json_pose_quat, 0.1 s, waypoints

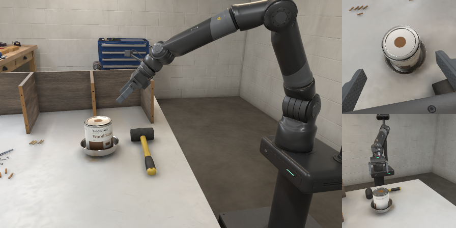R 764 -92 239, 69 -9 -72, -13 -99 0, 110. Camera 786 919 535, -20 -92 -35, -98 20 3
{"arm": {"position": [0.764, -0.092, 0.239], "rotation": [0.023, 0.925, -0.059, 0.374], "gripper": 0.110}}

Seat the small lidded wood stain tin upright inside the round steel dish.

{"done": true}
